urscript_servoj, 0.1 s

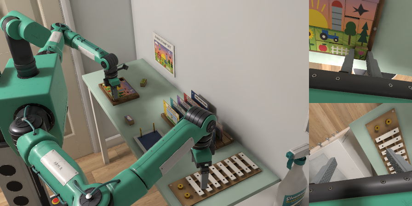R joints 90 60 -78 94 -89 102 -146, 601 -399 221, 0 0 -100, 0 100 0, 110. L joints 77 91 -95 137 76 -78 -114, 344 398 49, 0 1 -100, 31 -95 -1, 26. Torso joints 567. Base. Camera 393 -1112 1004, 9 82 -57, 99 -15 -6
servoj([1.5704, 1.0449, -1.3545, 1.6405, -1.5563, 1.7856, -2.5446]) # right
rq_move(0) # right
servoj([1.3389, 1.5843, -1.6535, 2.3938, 1.3295, -1.3577, -1.9854]) # left
rq_move(194) # left
set_torso([0.567])
set_base([0.000, 0.000, 0.0000])

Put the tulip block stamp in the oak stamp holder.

servoj([1.3290, 1.5803, -1.6599, 2.3910, 1.3160, -1.3461, -1.9809]) # left
rq_move(217) # left
set_base([0.000, 0.000, -0.0002])
